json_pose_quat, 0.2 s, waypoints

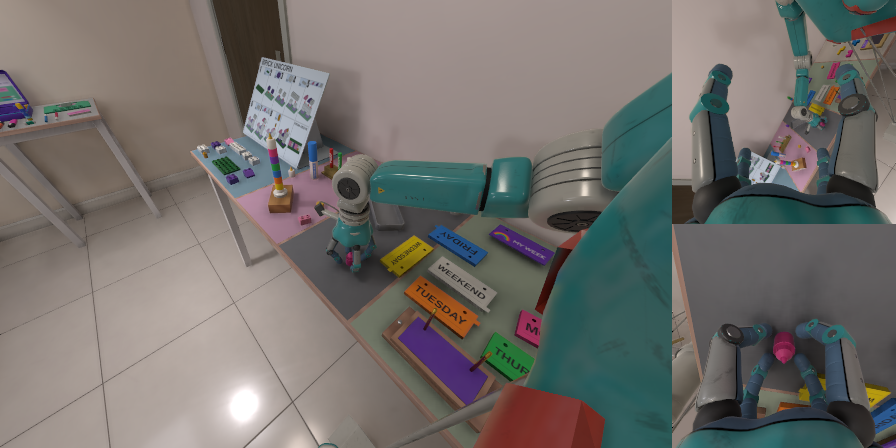R 385 -327 17, 0 1 -100, -53 -85 0, 39, tips 0 -26 123, 26 0 123, 0 26 123, -26 0 123. L 402 46 558, -41 -87 -28, -88 46 -12, 126, tips 0 73 123, 73 0 123, 0 -73 123, -73 0 123. Base. Head -42 42. Camera 138 -56 454, 55 -50 -67, -67 -74 0
{"right": {"position": [0.385, -0.327, 0.017], "rotation": [0.003, -0.961, 0.276, 0.002], "gripper": 0.039, "thumb": [0.000, -0.026, 0.123], "index": [0.026, 0.000, 0.123], "middle": [0.000, 0.026, 0.123], "ring": [-0.026, 0.000, 0.123]}, "left": {"position": [0.402, 0.046, 0.558], "rotation": [0.488, 0.383, -0.701, 0.352], "gripper": 0.126, "thumb": [0.000, 0.073, 0.123], "index": [0.073, 0.000, 0.123], "middle": [0.000, -0.073, 0.123], "ring": [-0.073, 0.000, 0.123]}, "base": [0.000, 0.000, 0.000], "head": [-0.735, 0.732]}

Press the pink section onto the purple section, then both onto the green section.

{"right": {"rotation": [0.000, -0.962, 0.272, 0.003], "gripper": 0.032, "thumb": [0.000, -0.022, 0.123], "index": [0.022, 0.000, 0.123], "middle": [0.000, 0.022, 0.123], "ring": [-0.021, 0.000, 0.123]}, "head": [-0.732, 0.728]}
